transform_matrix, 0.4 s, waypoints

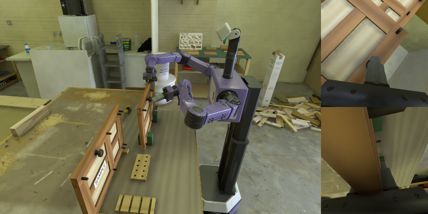R 557 10 284, 0 38 -93, -100 2 1, 28. L 501 204 316, 86 44 -25, 0 50 86, 0. Base. Camera 364 1205 866, 8 -86 -51, -100 -10 0
right matrix: -0.019 -1.000 -0.001 0.557 -0.927 0.017 0.375 0.010 -0.375 0.008 -0.927 0.284; gripper: 0.028
left matrix: -0.510 -0.004 0.860 0.501 0.742 0.504 0.442 0.204 -0.436 0.863 -0.254 0.316; gripper: 0.000
base: 0.000 0.000 0.000

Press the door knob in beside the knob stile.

right matrix: 0.000 -1.000 -0.005 0.556 -0.921 -0.002 0.389 0.012 -0.389 0.005 -0.921 0.271; gripper: 0.018
left matrix: -0.515 0.002 0.857 0.504 0.741 0.503 0.444 0.206 -0.431 0.864 -0.260 0.312
